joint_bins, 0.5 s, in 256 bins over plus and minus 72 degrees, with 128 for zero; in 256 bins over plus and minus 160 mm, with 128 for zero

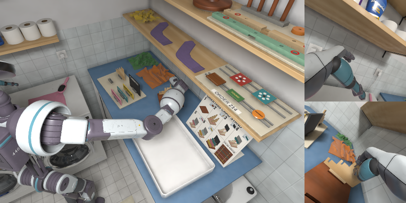R joints 50 55 -33 53 100 -41 -63, 818 -670 128, 38 -5 -92, 84 43 33, 0, tips 25 67 146, 29 86 156, 5 85 155. L joints -22 32 39 126 46 -26 59, 501 545 292, 83 -42 -37, -54 -75 -37, 119, tips 21 14 152, 30 -130 154, 6 -130 154. Torso joints 569. Base. Camera -378 -734 1201, 67 14 -72, 20 -98 0

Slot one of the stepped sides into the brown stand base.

127 128 128 128 129 130 126 0 128 128 128 128 128 128 128 128 128 128 128 128 128 128 128 128 255 128 128 128 128 128 128 128 128 128 127 128 128 128
